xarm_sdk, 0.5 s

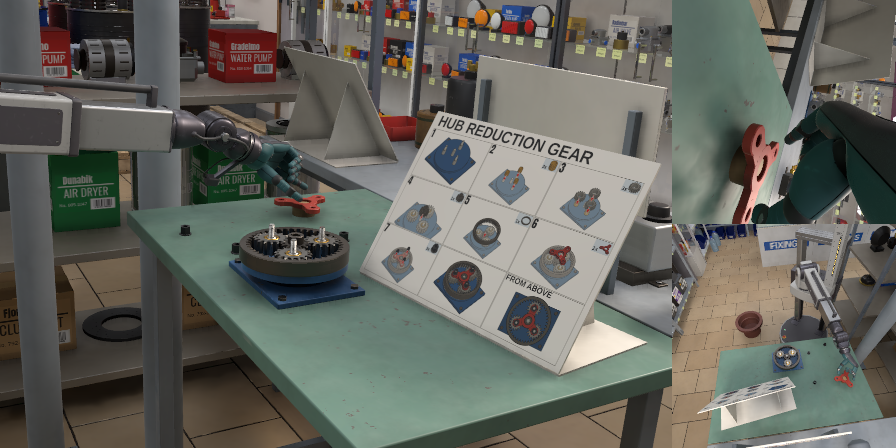R 624 576 50, 80 6 -60, -8 100 -1, 47, tips 15 2 122, 15 92 122, 6 37 87, -9 31 78, -18 32 70. Base. Camera 982 -986 480, -17 94 -30, 98 19 5
arm.set_servo_cartesian([623.6, 576.0, 49.9, -179.5, 53.2, -174.8])
arm.set_gripper_position(428)
arm.move_thumb(15.2, 2.4, 122.3)
arm.move_index(15.4, 91.7, 121.8)
arm.move_middle(6.1, 36.7, 87.1)
arm.move_ring(-8.7, 31.2, 78.1)
arm.move_little(-18.3, 31.8, 70.1)
base.move(0.0, 0.0, 0.0)

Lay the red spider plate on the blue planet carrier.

arm.set_servo_cartesian([628.1, 574.5, 28.5, -179.6, 53.0, -174.9])
arm.set_gripper_position(339)
arm.move_thumb(15.2, 8.4, 122.3)
arm.move_index(15.0, 83.9, 123.4)
arm.move_middle(5.3, 36.2, 86.5)
arm.move_ring(-8.8, 31.2, 77.6)
arm.move_little(-17.6, 32.0, 70.6)
base.move(-0.2, 0.1, 0.0)
